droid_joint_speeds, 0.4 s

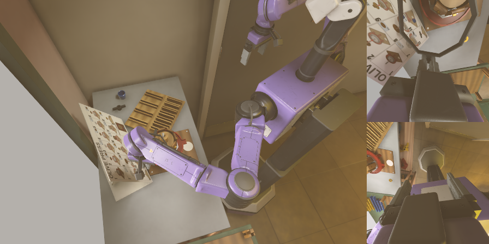R joints 156 14 78 106 5 -100 111, 259 41 432, 0 0 -100, 0 -100 0, 94. L joints 75 133 104 110 -46 -108 -35, 202 629 235, 0 0 -100, -74 -67 0, 10. Torso joints 798. Base. Camera -128 718 1085, 40 -33 -86, -61 -79 2

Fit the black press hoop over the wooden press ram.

[0.00, 0.00, 0.00, 0.00, 0.00, 0.00, 0.00, 0.00, -0.24, 0.21, 0.21, 0.57, 0.08, 0.25, 0.95, 1.00, 0.000, 0.000, 0.000, 0.000]
